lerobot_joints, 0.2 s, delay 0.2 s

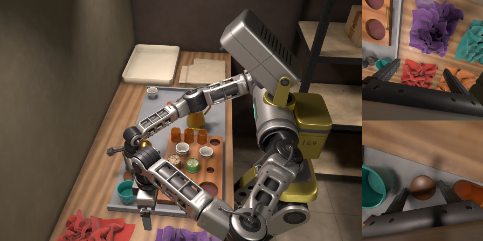R joints 71 -8 -81 34 -112 72 13, 574 34 25, 13 8 -99, 50 -87 0, 79. L joints 107 68 -96 103 -81 98 -144, 420 340 252, 0 0 -100, 0 100 0, 110. Torso joints 374. Base. Camera 274 881 1063, 8 -76 -65, -99 -10 0
{"right_j1.pos": 70.8, "right_j2.pos": -8.2, "right_j3.pos": -81.0, "right_j4.pos": 34.3, "right_j5.pos": -112.3, "right_j6.pos": 72.4, "right_j7.pos": 13.2, "right_grip.pos": 72, "left_j1.pos": 107.3, "left_j2.pos": 67.5, "left_j3.pos": -95.8, "left_j4.pos": 102.8, "left_j5.pos": -81.3, "left_j6.pos": 98.4, "left_j7.pos": -144.3, "left_grip.pos": 100, "t1.pos": 374.1, "forward.pos": 0.0, "left.pos": 0.0, "turn_left.pos": 0.0}

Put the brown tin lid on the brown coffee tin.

{"right_j1.pos": 70.9, "right_j2.pos": -8.0, "right_j3.pos": -80.9, "right_j4.pos": 34.7, "right_j5.pos": -112.2, "right_j6.pos": 72.7, "right_j7.pos": 13.4, "right_grip.pos": 48, "left_j1.pos": 107.3, "left_j2.pos": 67.5, "left_j3.pos": -95.8, "left_j4.pos": 102.8, "left_j5.pos": -81.3, "left_j6.pos": 98.4, "left_j7.pos": -144.3, "left_grip.pos": 100, "t1.pos": 374.1, "forward.pos": -0.3, "left.pos": 0.0, "turn_left.pos": 0.0}
